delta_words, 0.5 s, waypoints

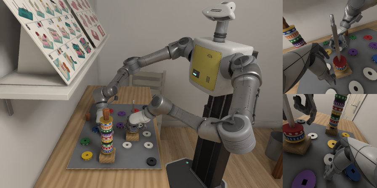R -147 695 906, 34 94 -2, -16 4 -99, 27, tips 15 20 122, 17 80 123, 7 47 80, -11 44 71. L -6 610 839, -3 94 33, 99 -2 14, 39, tips 13 -12 129, 16 -89 129, 7 -47 71, -11 -45 63. Base. Camera 1569, 2 44 90, 100 -5 0

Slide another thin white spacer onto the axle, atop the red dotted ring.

R right 0 tipaway 0 close 16t500505499i501494499m500500497r500500497 L right 59 down 27 near 102 tipaway 1 ccw 5 tipright 1 open 1t500500499i500500500m500500509r500501508 B500500500
